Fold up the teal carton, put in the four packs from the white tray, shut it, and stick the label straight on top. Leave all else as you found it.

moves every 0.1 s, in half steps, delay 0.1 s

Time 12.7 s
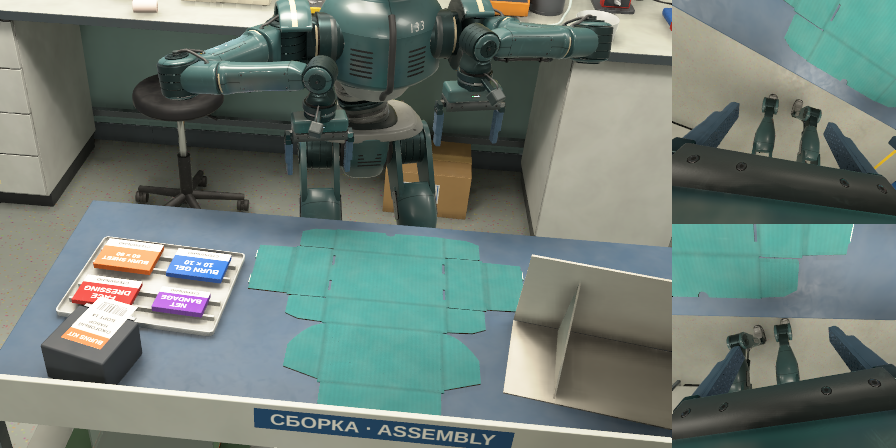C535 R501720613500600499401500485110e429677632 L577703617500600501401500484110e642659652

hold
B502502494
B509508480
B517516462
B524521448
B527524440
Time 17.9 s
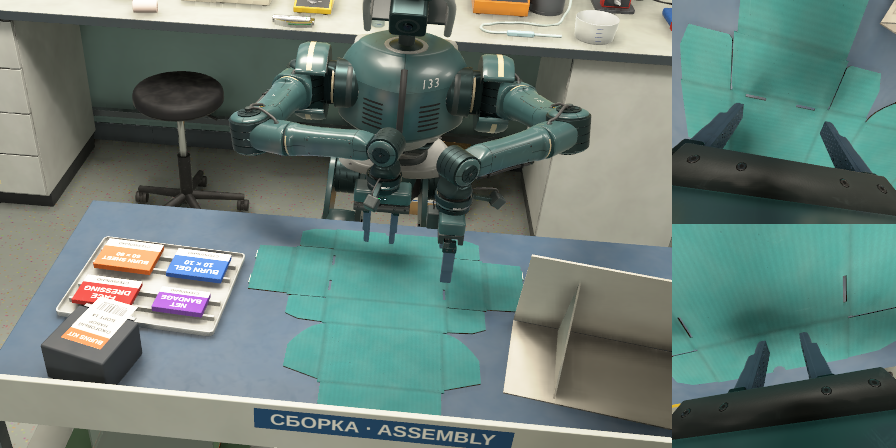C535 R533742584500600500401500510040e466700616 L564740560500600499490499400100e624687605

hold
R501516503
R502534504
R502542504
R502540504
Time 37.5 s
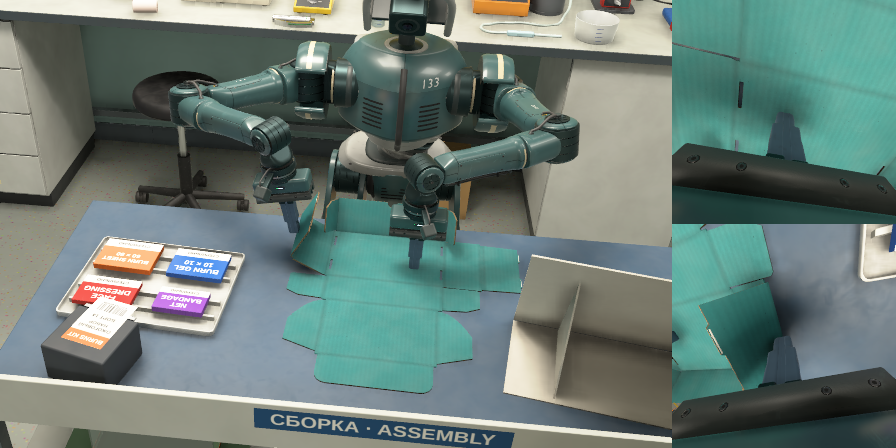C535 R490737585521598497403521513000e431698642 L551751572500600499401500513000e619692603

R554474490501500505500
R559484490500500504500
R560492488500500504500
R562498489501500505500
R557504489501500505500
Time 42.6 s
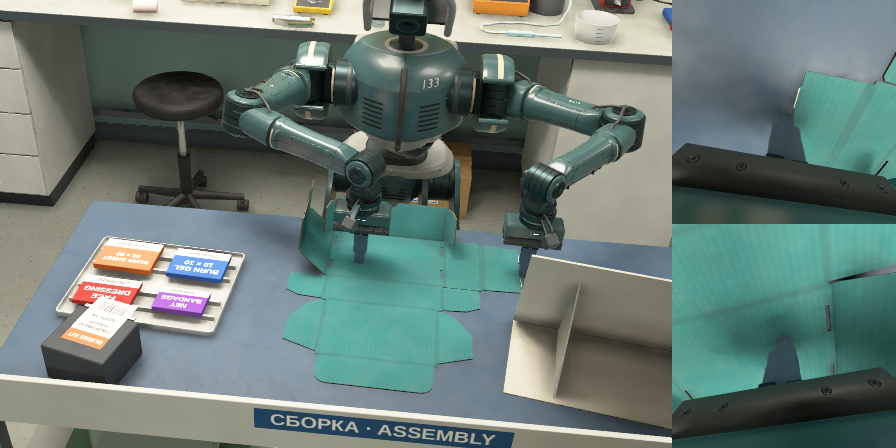C535 R523749576500600499401500513000e462691619 L607752569499600500401499512000e659696622

L489478498
L487466499
L481460501
L471460502
L466462503
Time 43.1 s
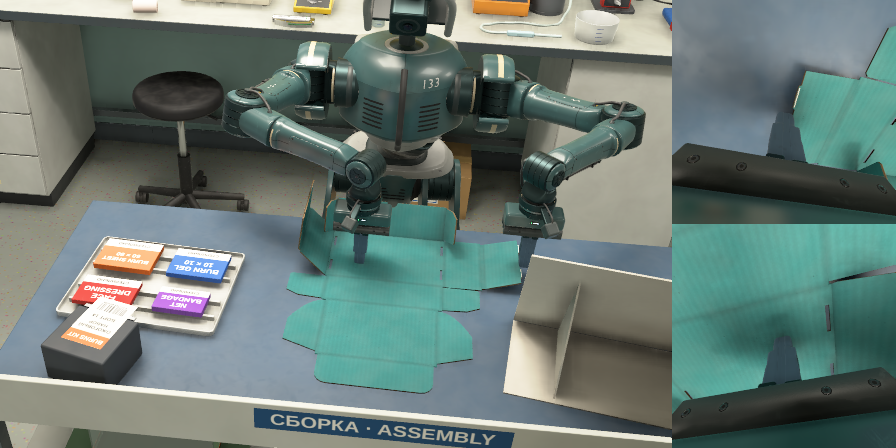C535 R523749576499600499401500513000e462691619 L605745569500600500401500511000e658693622

L459468504
L461476503
L506502497
L553530492501502503500e530512524
L554560490e532520525
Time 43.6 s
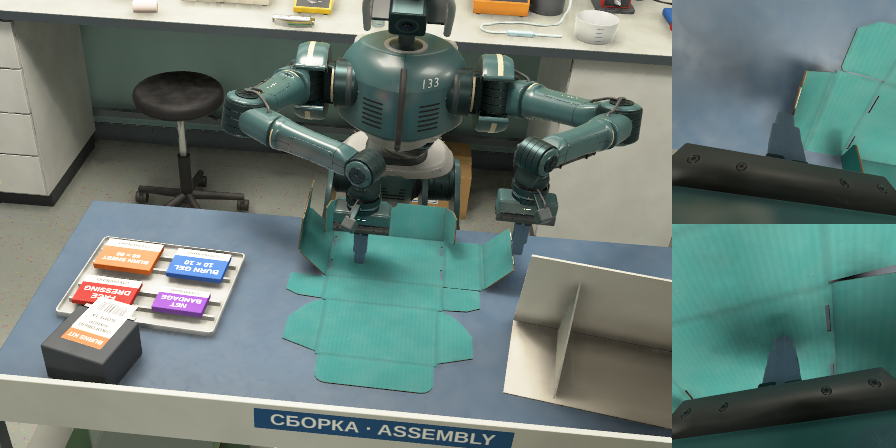C535 R523749576500600499401500513000e462691619 L603740569499600500401499512000e656691620

L526574494
L501556498
L491522499
L485498498
L484490500
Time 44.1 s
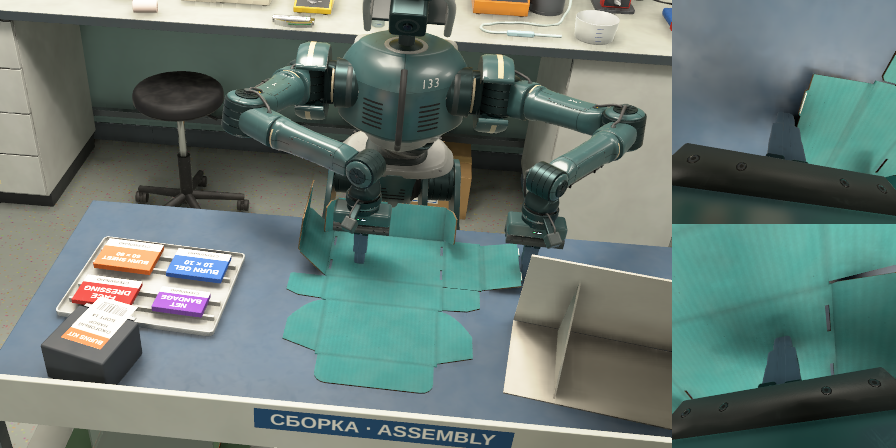C535 R523749576500600499401500513000e462691619 L607751569498600500401498512000e659695623

L477474500
L466460503
L453456505
L443464506
L435478509
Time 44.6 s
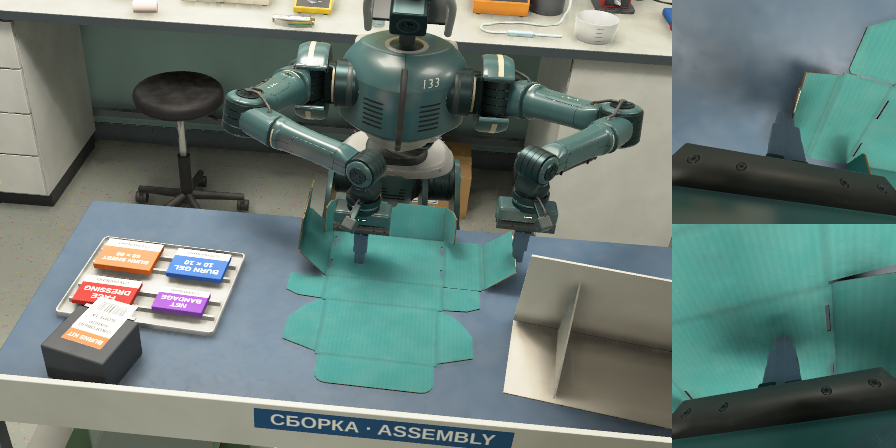C535 R523749576499600499401499513000e462691619 L601742569499600500401499512000e656692620

L432494509502502504500
L444502505503500515500
L457510503504500530500
L479526500503500534500
L497540498504500530500
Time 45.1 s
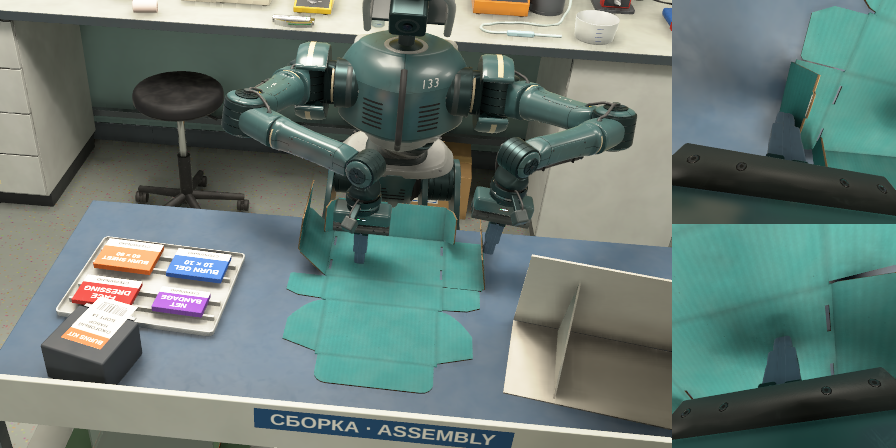C535 R523749576500600499401500513000e462691619 L587740571485599502402485512000e652692617

L509546496503500518500e523522516
L514546496
L511532497
L505514499
L498492499
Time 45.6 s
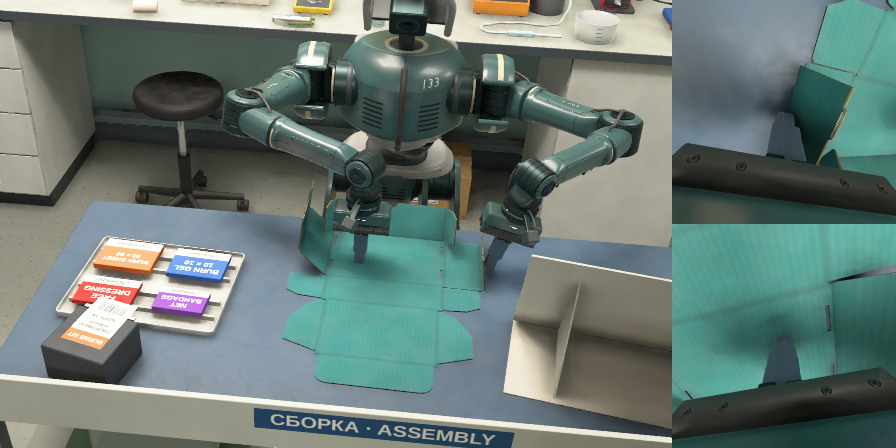C535 R523749576500600499401500513000e462691619 L589749571474597503404474512000e657697620

L491472499500500496500
L478454501499502495500
L466446503499502495500
L456448505500500496500
L443454506500500496500
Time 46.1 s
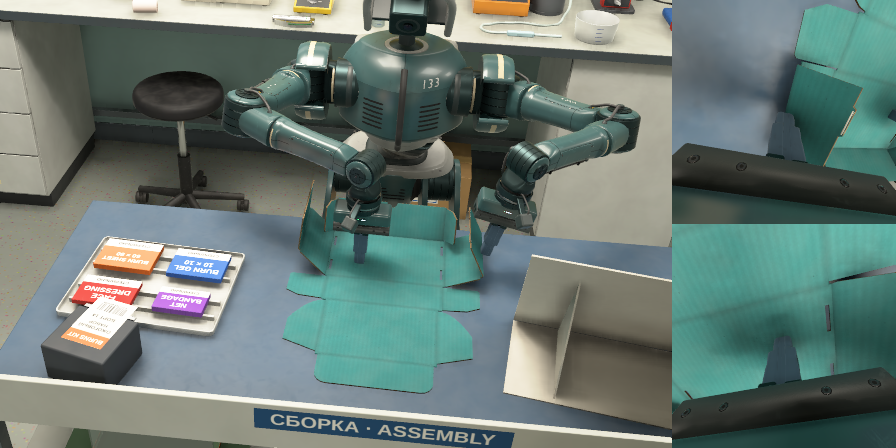C535 R523749576500600500401500513000e462691619 L585739572478598502403478512000e654694618

L436466507501500494500
L431478508501500494500
L429488507500502496500
L428498509499502495500e445482475
L431508508499500495500e444484477
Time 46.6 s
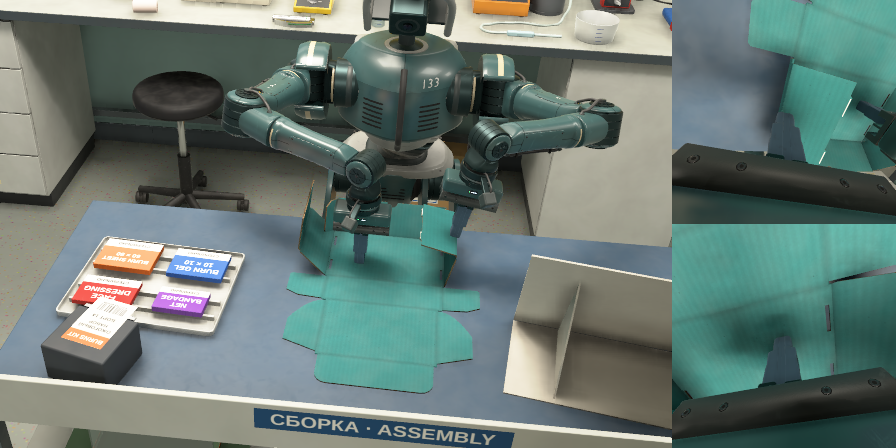C535 R523749576500600499401500513000e462691619 L568731574483599502402483512000e642688611

L438518508501500494500e449494480
L463516504e466498487
L485510503
hold
hold
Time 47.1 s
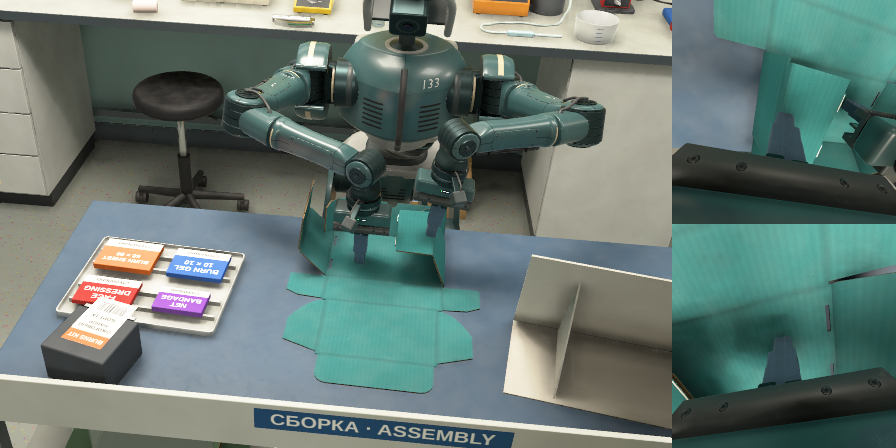C535 R523749576500600499401500513000e462691619 L558733575486599501402486512000e632685607

hold
L561496491
L620490484
L630504483500500496500
R500516500 L591514483501500491500
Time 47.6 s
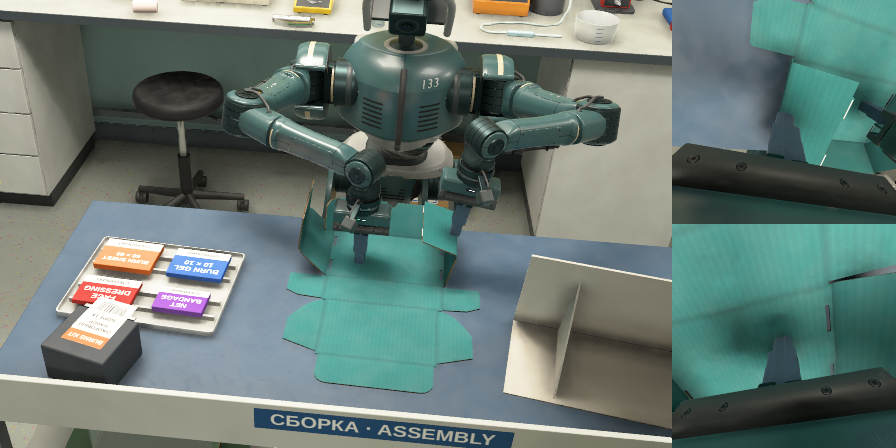C535 R523749576500600499401500513000e462691619 L573731573486599502402486512000e641686611

R500490500 L565516471500500488500
R498462496 L556512451499500490500
R483450477 L539506440499500490500
R467460458 L521500431497500489500e464488482
R453472445 L503504428
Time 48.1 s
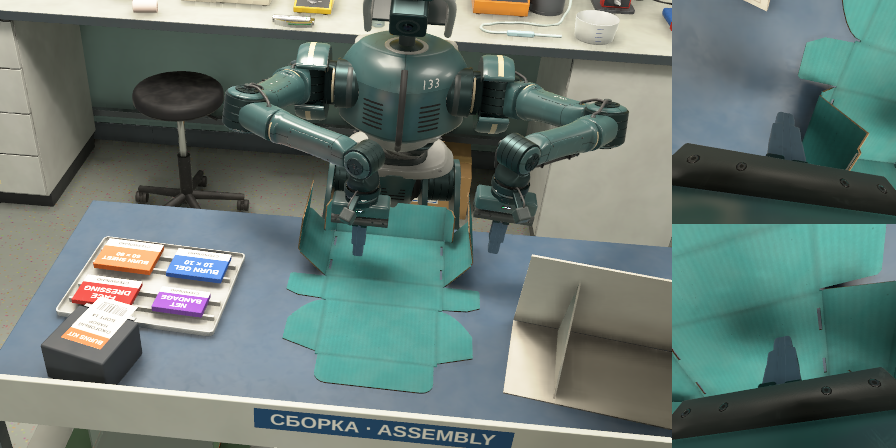C535 R521742573500600500401500512000e462689619 L588734562495600501401494513000e645688613

R449474445 L492508431
R439478449498500499500 L488526440499500497500
R430488457 L490540453
R422502471 L494542471
R423512485500500500500 L497534489
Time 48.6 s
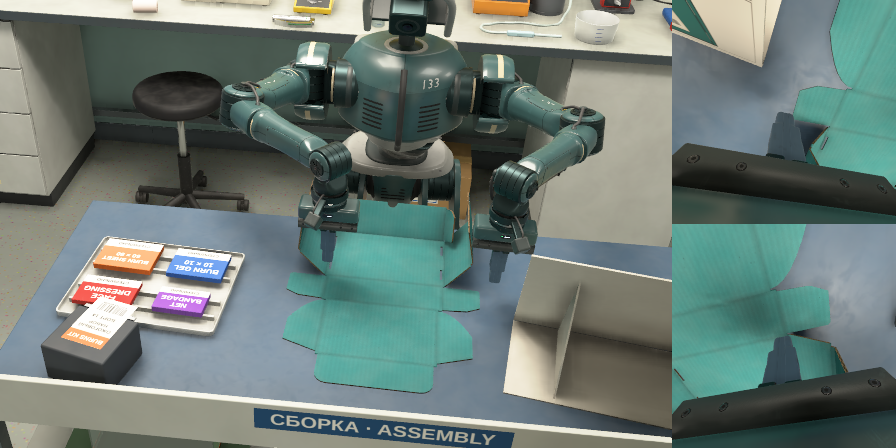C535 R504737560501600500401501513000e461688620 L586740546498600501401498513000e632689607

R428516493 L499518497498500499500
R434516494
R445514496 L502502501
R453510498
R466508499500500500500
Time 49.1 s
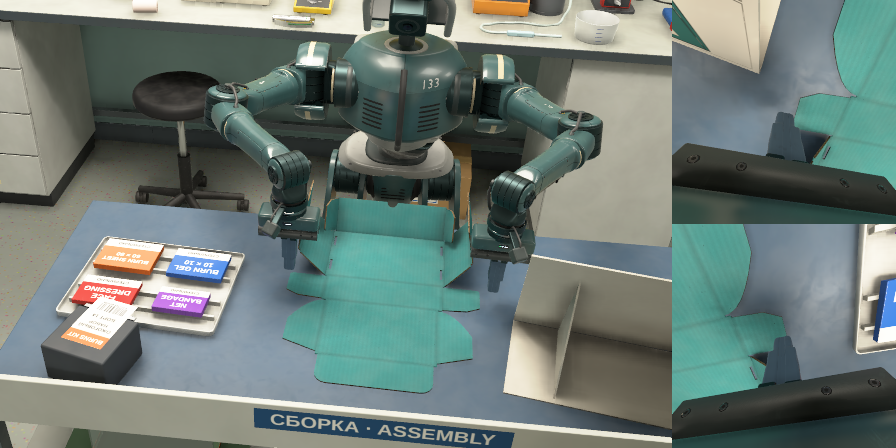C535 R487741558501600500401501513000e452691624 L586744546498600500401498513000e631692606

R478506499
hold
R498502499 L500500500
hold
hold
R502524501 L498524499
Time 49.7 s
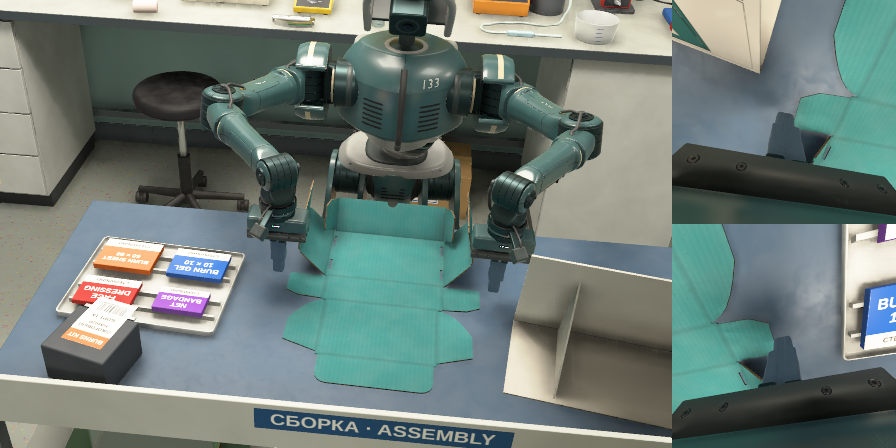C535 R483742558501600500401501513000e450692625 L586744546498600500401498513000e632692606

R503546502 L497546498
R502550501501500498500 L497550498
R502536501 L497536498
R502518501 L498520499
hold
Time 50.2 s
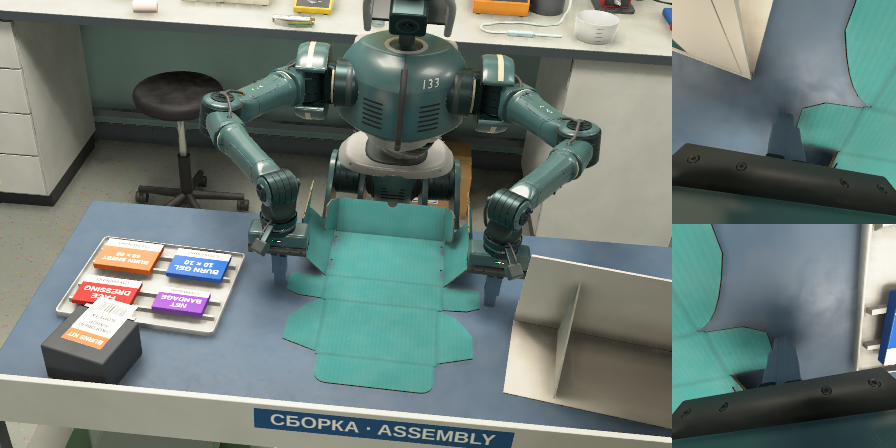C535 R483750558502600500401502513000e449696625 L586752546498600500401498513000e631696605

hold
R512508500 L488506500
R522506499 L480506502
R524504498 L477504503
R515502497 L487502502
R511492497e505490499 L490490501
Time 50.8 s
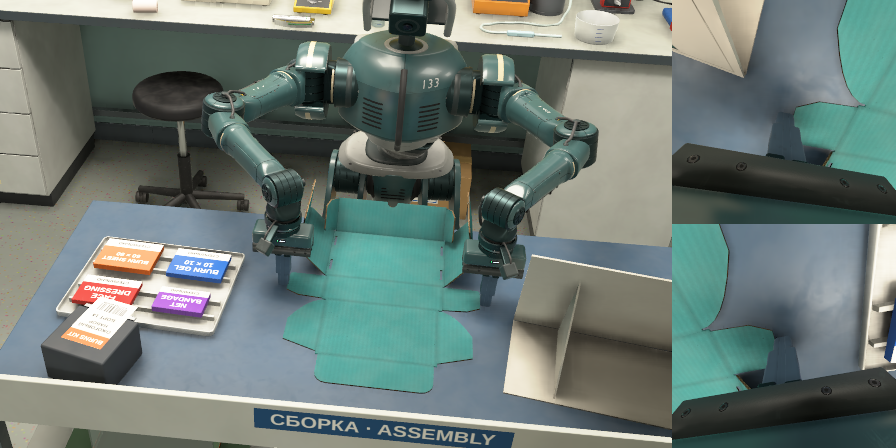C535 R485750558501600500401501513000e451696624 L584752546499600500401499512000e630696605

R513478498 L487478502
R517464498 L485464503
R522458499 L479460504
R528458495499500497500 L472460505501502503500
R535460495 L465462505
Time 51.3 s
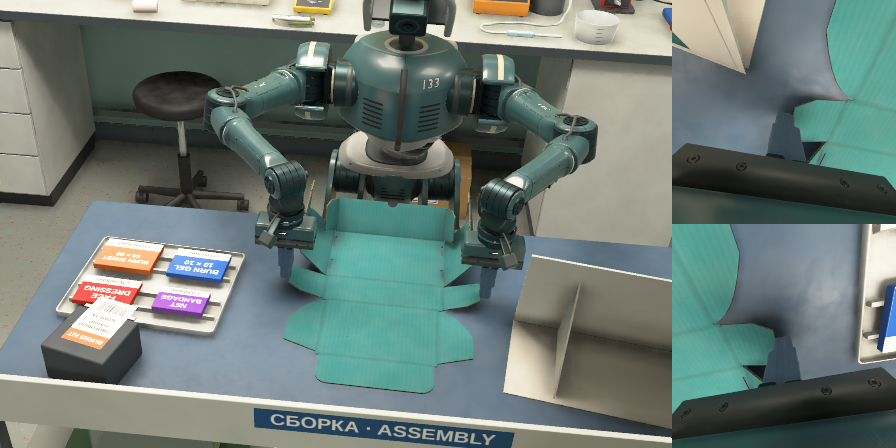C535 R487744558500600500401500513000e452692624 L583746546500600500401500512000e629693605

R542466494 L457466507
R540478495 L462478506
R495504501 L507504500
R448532507 L552532493
R446562506 L555560493
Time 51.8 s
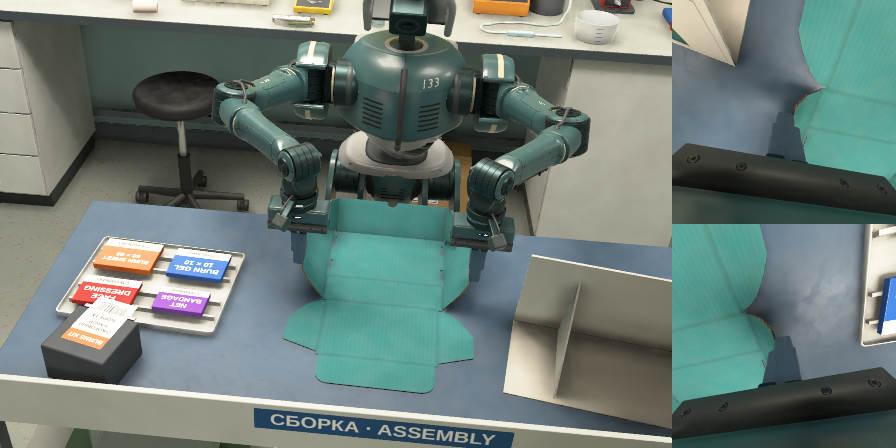C535 R491736557501600500401501513000e455689623 L578739546499600500401499513000e625690604

R475572504 L524572498
R497554501 L500554500
R507520500 L493520500
R514496499 L487496502
R520486498 L483488502
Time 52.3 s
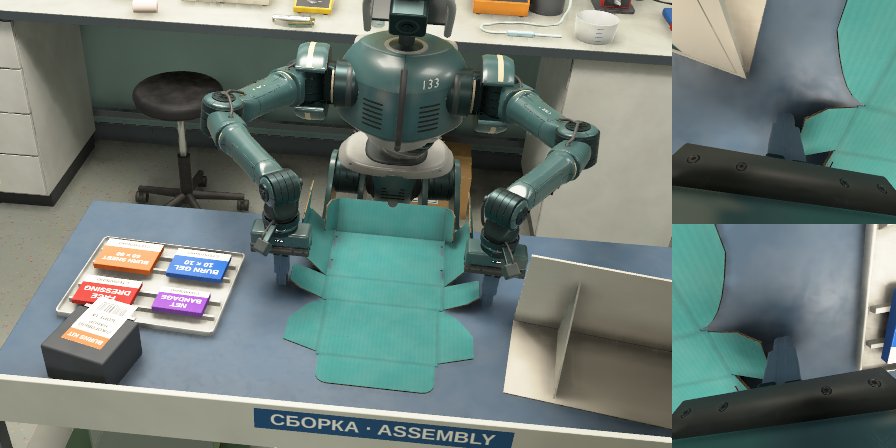C535 R485750558502600500401502513000e450695625 L584752546499600500401498513000e630696605

R525472496 L476472502e481478496
R530458496 L469458505
R542456494 L457456507
R550464494 L449464508
R558474492 L442474508
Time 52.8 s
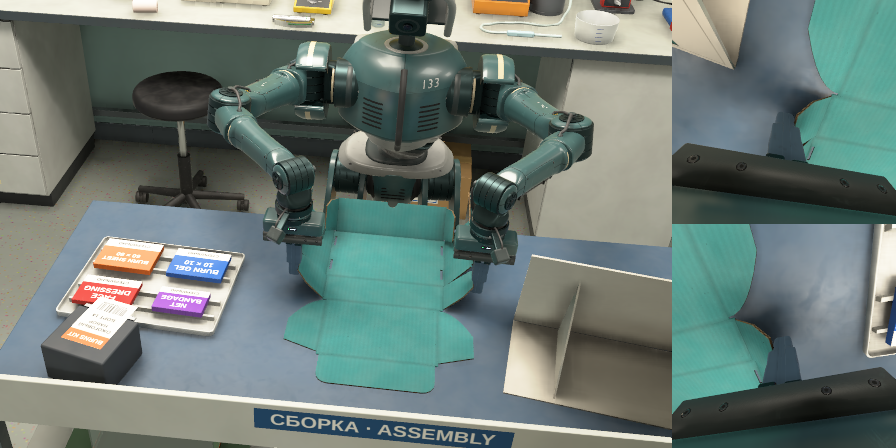C535 R492742557501600500401501513000e455692622 L578744547499600500401499513000e626691604

R561486491499500497500 L439486509501500503500
R557496494499500490500 L443496506501500510500
R551508495498500480500e507508495 L448508507502500520500
R545522494496500475500e493518500 L455522506504500525500
R541534493497500473500 L459532507503502527500
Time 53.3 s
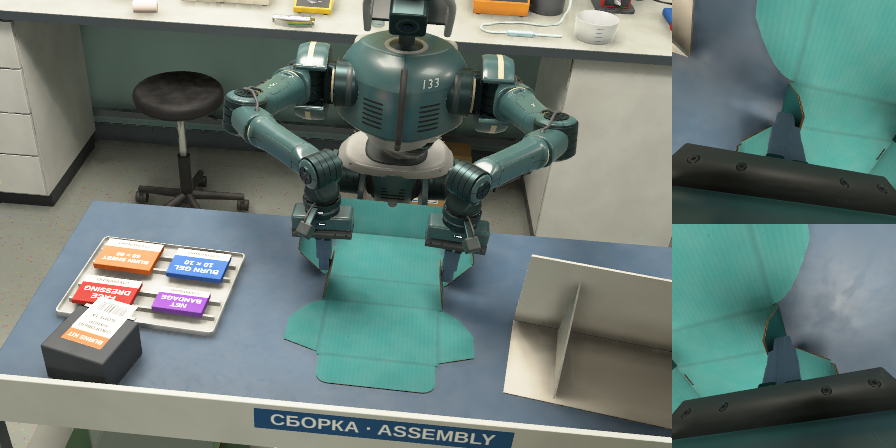C535 R507738555509600499401509513000e462691619 L563741548491600501401491512000e618691603

R533538496497500477500 L468538503503502523500
R523538497497500485500 L478538501503500515500
R512524500 L488524500
R502506501 L497506501
R490484501501500505500 L507484500499500495500
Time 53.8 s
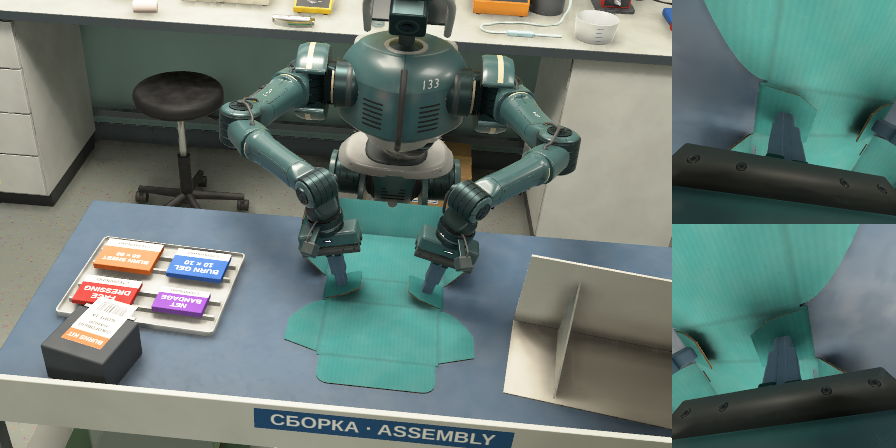C535 R514747554525597497404525512000e460697619 L555749549475597503404475512000e620698602

R478466501502500513500 L520468498498500487500
R463458504503500523500 L537460496497500477500
R449462505504500530500 L552462493496500470500
R439478506503500527500 L562476492497500473500
R438488508502500520540 L563488490498500480540
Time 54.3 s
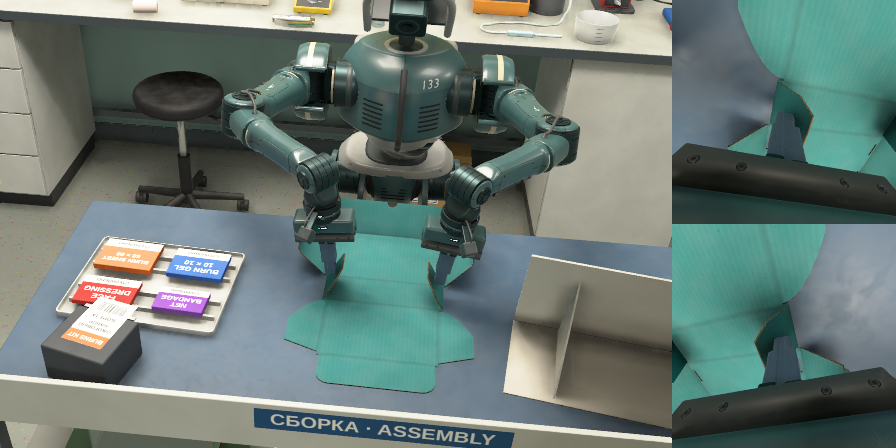C535 R507739555511599499401511513000e462691619 L562741549489599501401489513000e619692603

R455482506505500512540 L545482494502500489540
R477466503506500506540 L522468499505500496540
R494460499506500501535 L507460500506500497538
R504462498507500500500 L496460500506500497500
R520474493507500500500 L479474500506500497500
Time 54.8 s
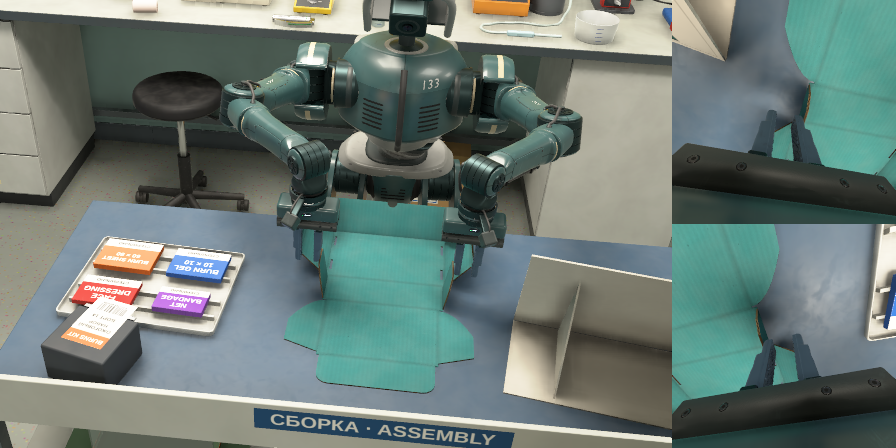C535 R497732556501600503401500513028e461687620 L572734547499600503401499513025e619688604

R530486492506500501500 L468486500505500499500
R524496495 L475496499
R510500499
hold
L500500500
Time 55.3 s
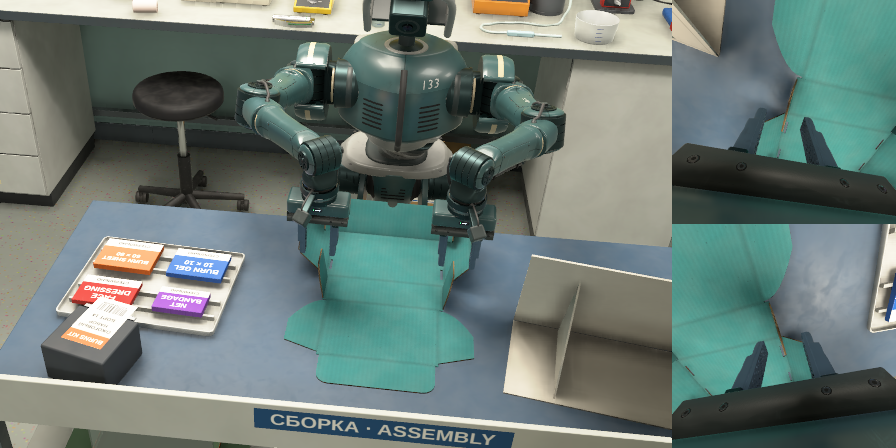C535 R502728555501600507401500513045e469686618 L567730547501600507401500513046e611686603

R501506498500500500495 L498506499500500500495
R505530499 L493530500
R514558499499500502485 L488556500500500500473
R521568503500500512500 L488550500
R526560508502498524469 L491528499
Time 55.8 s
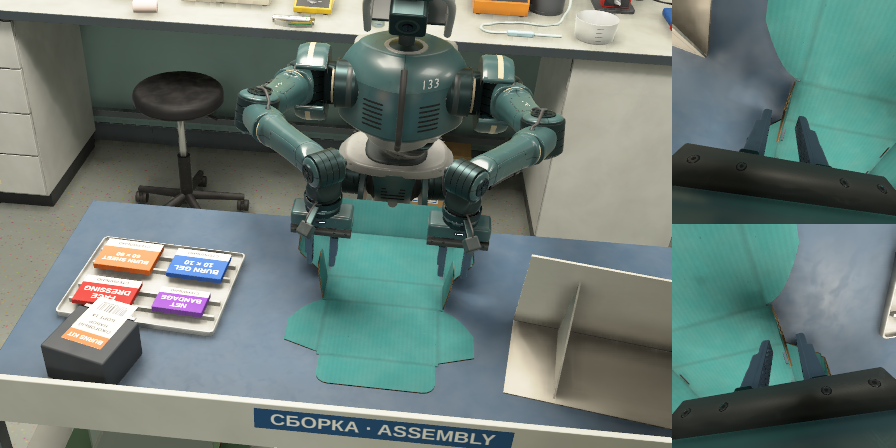C535 R504737555499600507401498513027e469689617 L566738547501600507401500513027e611689602

R522544506506498542500 L491514499
R513532501507500552500 L492514498500498500500
R507514500504500537500
hold
hold
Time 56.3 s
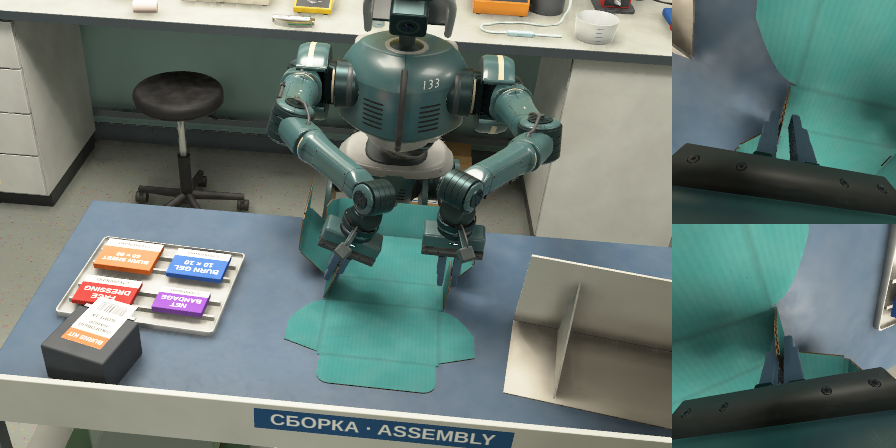C535 R508745556467594511407465511002e486692613 L564742547501600507401500512014e610692602

R498504499498500499500
R497502501488500500500 L500496504
R498500503476500502500e453472510 L501492510
R499498506461500503500 L503490515
R498496508451498504500 L502490520
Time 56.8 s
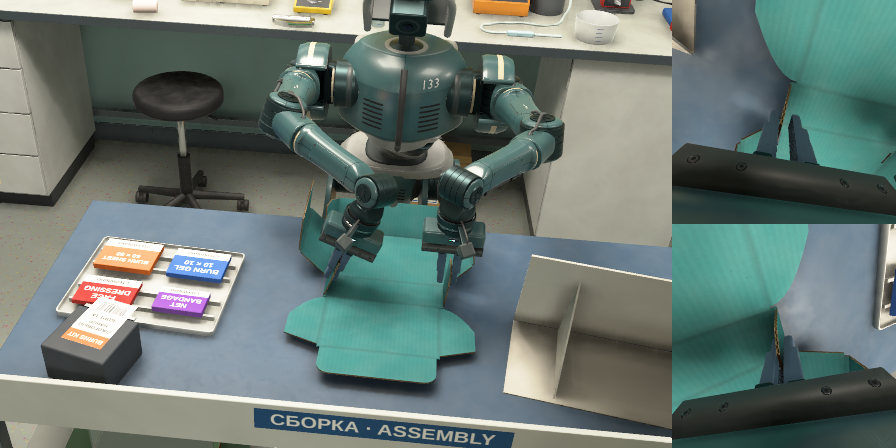C535 R508744556465594501408465516002e482689614 L564740549501600507401500512014e611691602

R498496511444498505500 L503490523e523486504
R499496513440498504500 L501490526
R500498516441498505500 L503492527
R500500516444500505500 L503496527
R501502514451500504500 L503500523
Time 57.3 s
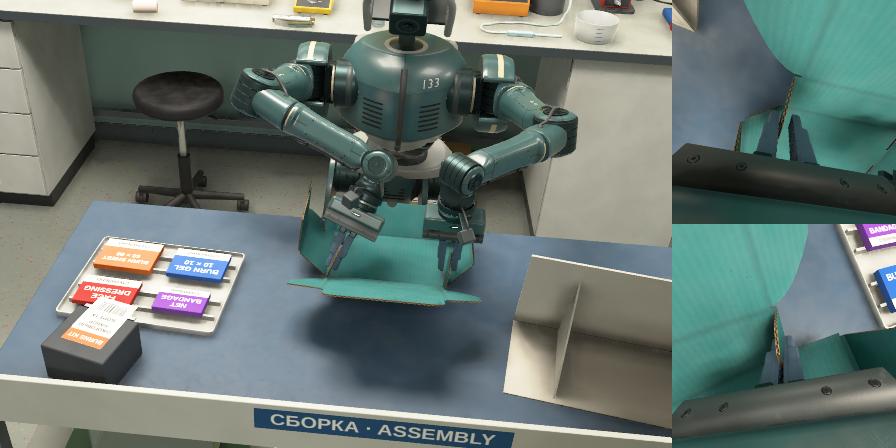C535 R508741560459579455409472532002e468680620 L565738555501600507401500512014e618688603

R500504512461498503500 L502502517500500500486
R499506509478498501500 L501502510
hold
hold
hold
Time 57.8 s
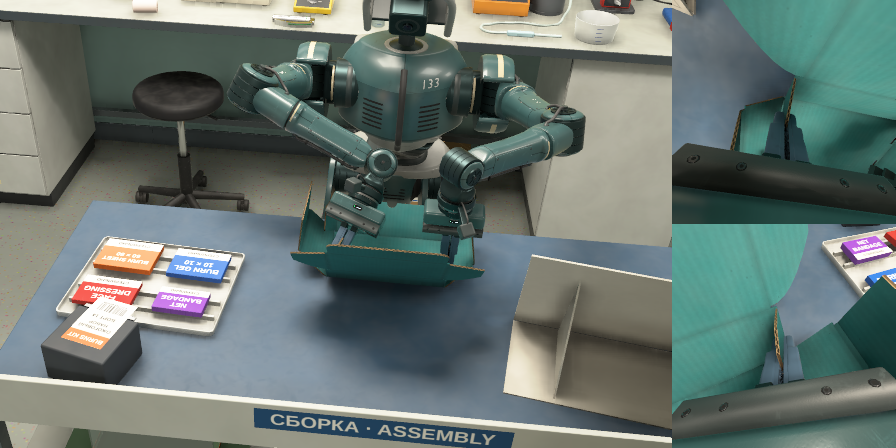C535 R509741562458565437410478538002e467678621 L565738559500600506401499512002e621688604

L503500499501500498500
R499508502500500500538
hold
hold
hold
hold
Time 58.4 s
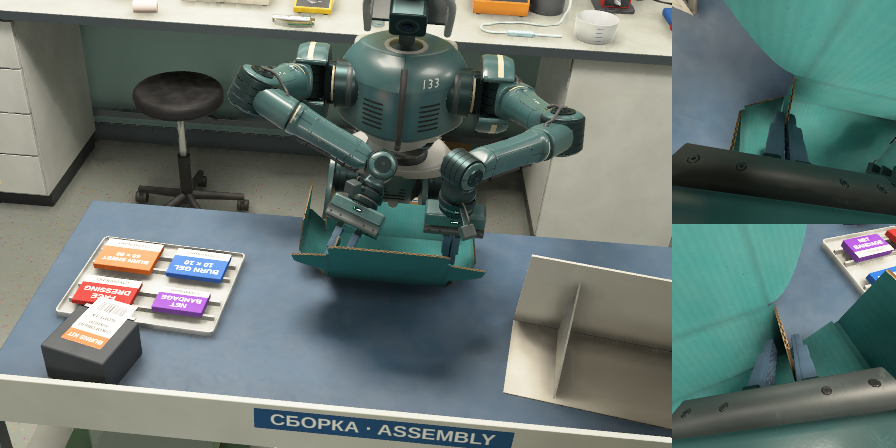C535 R509742562457565437410478538025e467678621 L565738559500600507401500512002e621688604

R500498500
hold
hold
hold
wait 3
R512478516 L501504503491502499500
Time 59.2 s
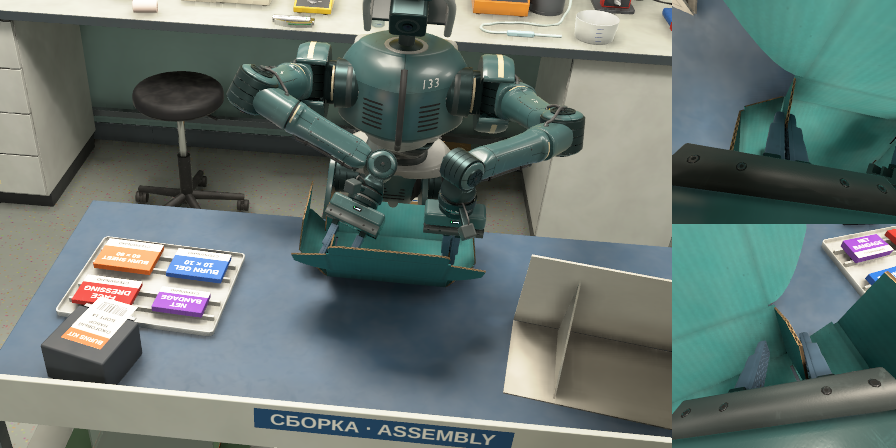C535 R508741562458565437410478538040e466678621 L565738559500600507401500512002e621688604

R522454534 L501504505484502500500
R530442545 L502506508480500502500
R530442545501502498500 L502506508480500502500
R531442543502516485500 L502508508481500501500
R528440544504530470540 L502508508481500501500
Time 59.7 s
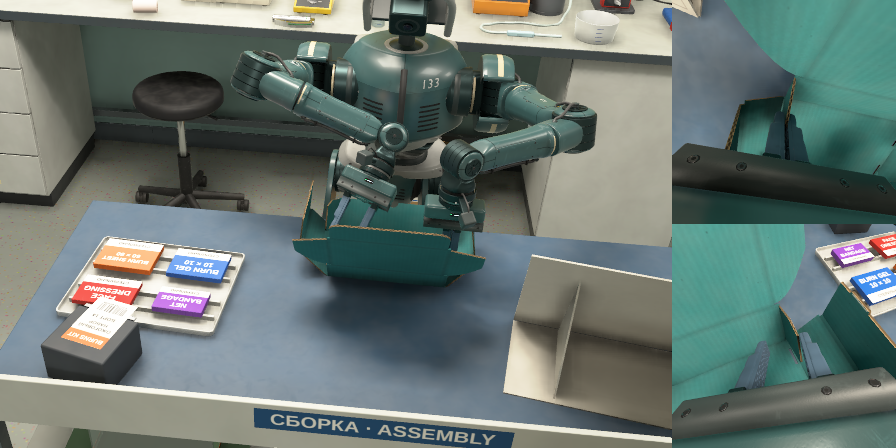C535 R515729571458566438410479539040e468672623 L565738561499600493401500512002e627687606

R516444548504542461540 L503508506481500501500
R500448556507548456540 L503510506483500502500
R477460556506550453540e450484531 L502508504488500500500
R457470551506550453540e429480547
R446482550506550453540e417496551
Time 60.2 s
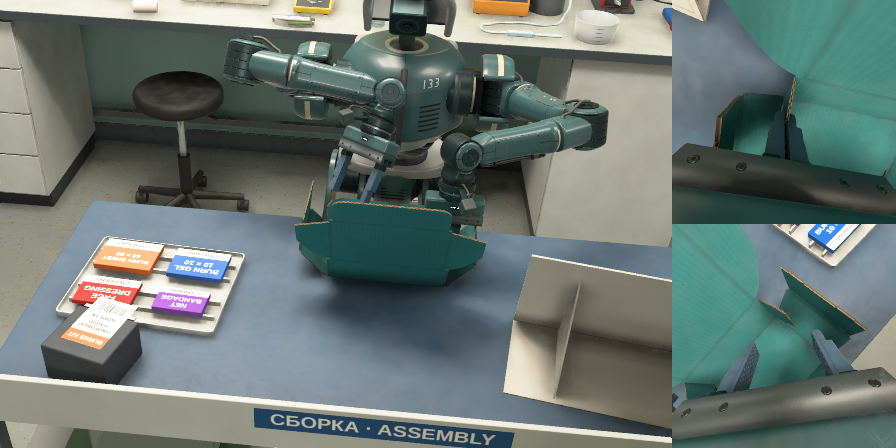C535 R515716586466584457431509572073e463667628 L566739562497598479401500512002e634687608

R444488544506548453532e413516551
R445496540506548453500
R444502537506550453500
R449510533506550453500
R453512529505548455500
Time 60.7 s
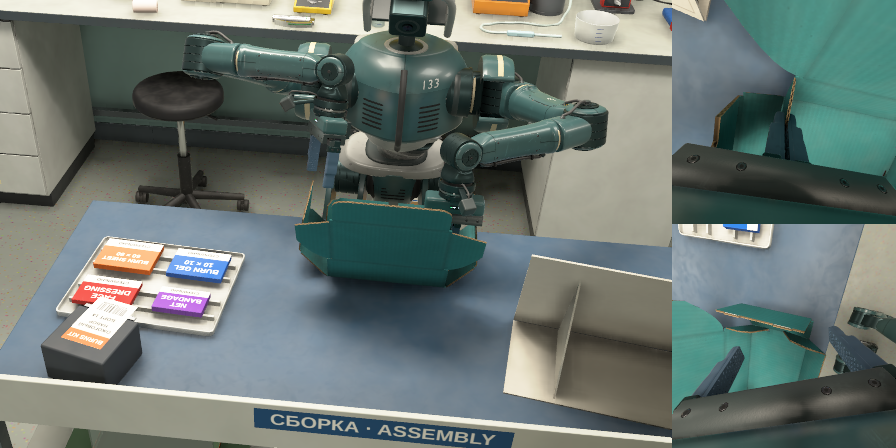C535 R500714597491595471478526594109e440671643 L566739562497598479401500512002e634687608

R459514523505548455500
R464514518506546457500
R478508510504530472500
hold
hold
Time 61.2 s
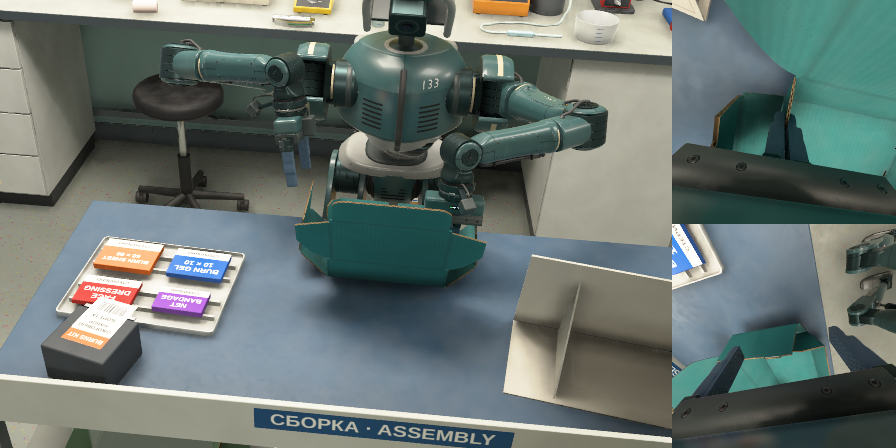C535 R491717602514595474521523595109e424683658 L566739562497598479401500512002e634687608

hold
R501530498
R501558498
R500570500500498500500
R500566500 L500506500499498497500
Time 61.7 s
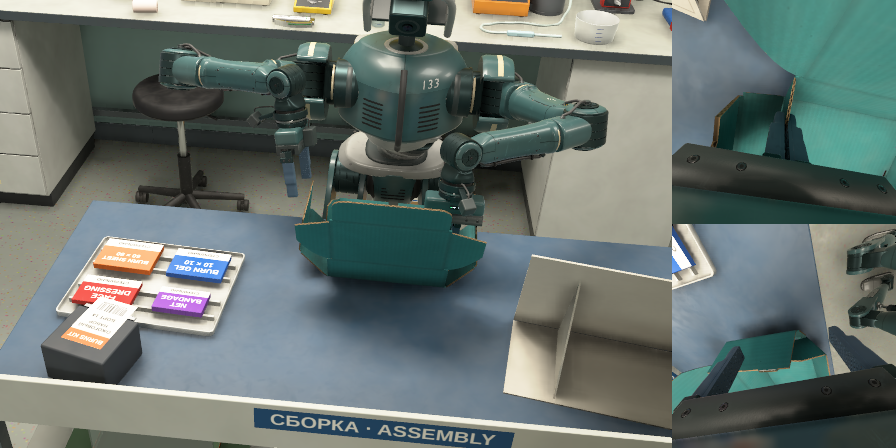C535 R491724602514596474520523595109e424685658 L566739562497598479401500512002e634687608

R500560500 L498508508494486494500e489486498
R503548499 L494508515490472490500
R524530498 L490510517485464487500
R547512495 L489512515479466488500
R555496493496500500500 L493514512475474495500
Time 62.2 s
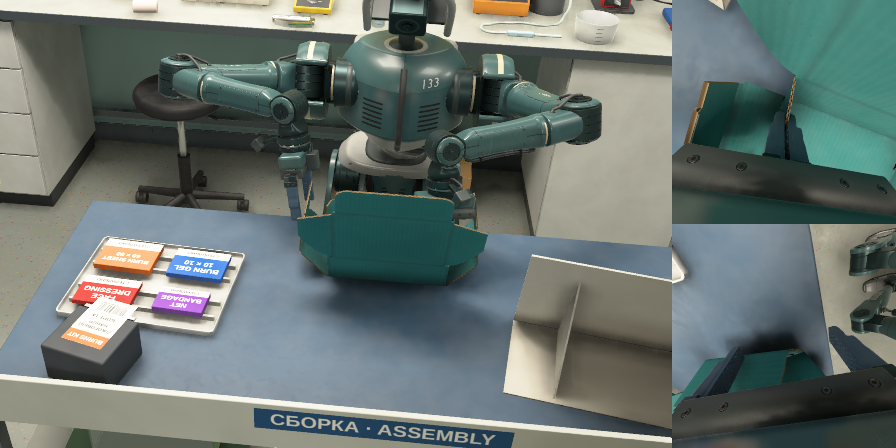C535 R495737602514596474520523595109e423690657 L564739565509595470401507491002e630683607

R553486492493500500500 L497514512473486498500
R551480492490498501500 L504516514471500502500
R551480492490498501500 L506514513475510504500
R551482492491500499500e532474468 L510514510482516503500
R546486492491500499485 L509512508487520502500
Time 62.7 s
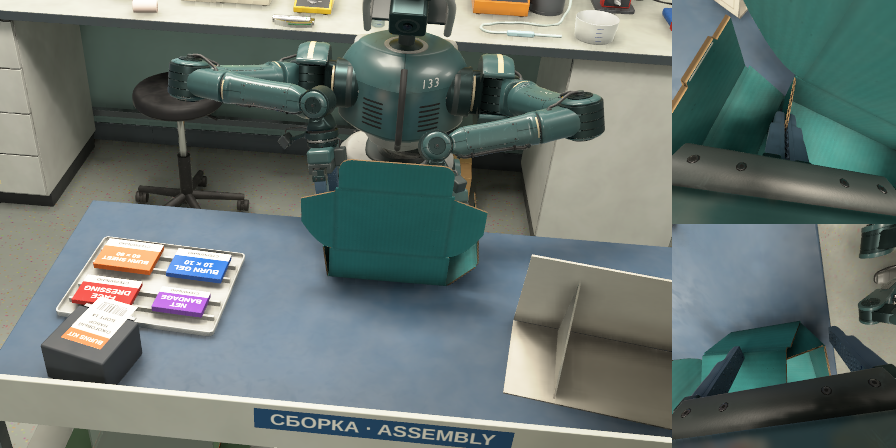C535 R509733600513594467519530593109e430685646 L564741568509584447401502486002e631682608

R530492487490500501500 L510510506493524500500
R514498483490500501473 L510508503500522500500
R506502482490500501500 L506506501503514499500
R505502484492498502480
R505502484493498500500
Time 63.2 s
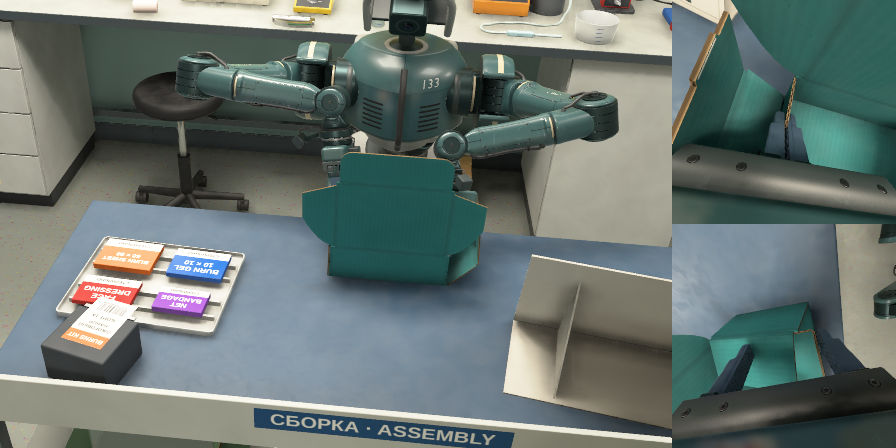C535 R514731596512590459519538590078e436682641 L566742569498581441400500503002e639683611

R505500484491500499490
R503500488493500500500
R503500490
R514506492503500499500
R526512492510500499495
